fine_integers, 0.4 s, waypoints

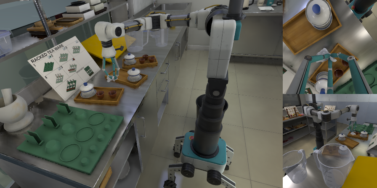R 599 57 942, 0 0 -100, -28 96 0, 1, tips 0 -5 201, 6 5 201, -6 5 201. Base. Camera 73 849 1475, 33 -74 -59, -93 -35 -9
59946,5713,94185,-4419,31061,-53,102,0,-481,20087,616,460,20100,-647,508,20074,0,0,0

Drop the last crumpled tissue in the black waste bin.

59411,4739,96378,-4305,31205,219,1310,0,1205,19404,-1229,-694,19227,1113,-667,19205,-5,-3,0
